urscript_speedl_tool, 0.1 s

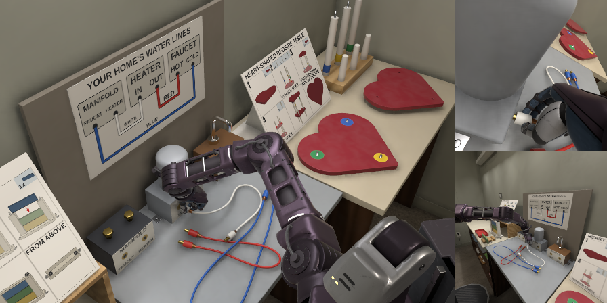R -110 1004 917, -25 97 -1, 74 20 64, 9, tips 11 29 103, 21 51 105, 6 52 105, -8 36 47, -18 35 43. Base. Camera 1056, 0 65 76, 100 0 0

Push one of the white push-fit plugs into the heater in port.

speedl(in_tool([0.028, -0.016, 0.003, 0.00, 0.00, 0.00]), a=5)
rq_move(255)
set_thumb([0.000, 0.000, 0.000])
set_index([0.000, 0.000, 0.000])
set_middle([0.000, 0.000, 0.000])
set_ring([0.000, 0.000, 0.000])
set_little([0.000, 0.000, 0.000])
set_base([0.000, 0.000, 0.00])
